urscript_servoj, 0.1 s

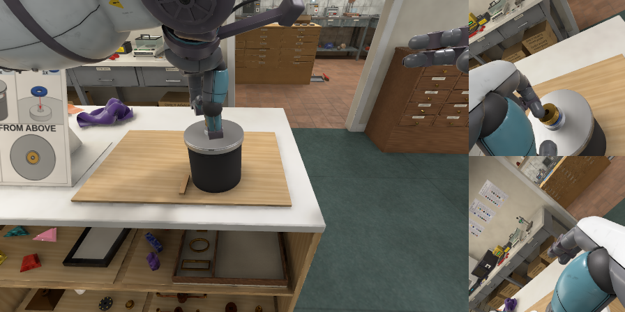R joints 76 29 12 136 76 -90 94, 589 -159 1200, 8 98 -18, 99 -10 -10, 119, tips 21 -14 152, 30 130 154, 6 130 155. L joints 144 48 -83 131 -103 109 -75, 608 143 1058, 1 -1 -100, -88 -47 -1, 21, tips 24 -30 134, 25 -88 136, 9 -54 92. Torso joints 289. Camera 260 19 1255, 79 18 -58, 22 -98 0
servoj([1.3236, 0.5005, 0.2076, 2.3730, 1.3268, -1.5661, 1.6416]) # right
rq_move(0) # right
set_thumb([0.021, -0.014, 0.152]) # right
set_index([0.030, 0.130, 0.154]) # right
set_middle([0.006, 0.130, 0.155]) # right
servoj([2.5174, 0.8333, -1.4498, 2.2849, -1.8022, 1.9048, -1.3039]) # left
rq_move(210) # left
set_thumb([0.024, -0.030, 0.134]) # left
set_index([0.025, -0.088, 0.136]) # left
set_middle([0.009, -0.054, 0.092]) # left
set_torso([0.289])

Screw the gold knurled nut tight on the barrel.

servoj([1.3241, 0.5005, 0.2065, 2.3728, 1.3259, -1.5663, 1.6417]) # right
servoj([2.5100, 0.8576, -1.4495, 2.2805, -1.8032, 1.8963, -1.3322]) # left
rq_move(216) # left
set_index([0.026, -0.082, 0.135]) # left
